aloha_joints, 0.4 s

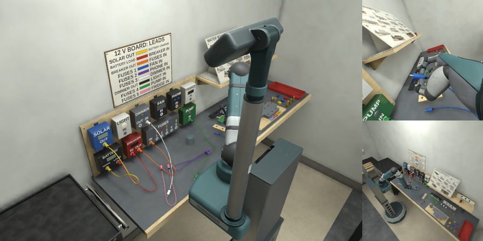R joints 54 43 124 -59 71, 443 -464 1079, 87 -23 -44, -22 -97 7, 1, tips 17 34 106, 25 56 107, 6 45 63. Torso joints 777. Base. Camera -320 700 1951, 57 -59 -57, -72 -69 0
[0.942, 0.746, 2.158, -1.022, 1.231, 0.01, 0.017, 0.034, 0.106, 0.025, 0.056, 0.107, 0.006, 0.045, 0.063, 0.777, 0.000, 0.000, 0.000]

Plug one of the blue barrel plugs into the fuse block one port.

[0.936, 0.632, 2.211, -1.313, 1.559, 0.01, 0.019, 0.049, 0.098, 0.021, 0.043, 0.099, 0.006, 0.045, 0.063, 0.777, 0.000, 0.000, 0.000]
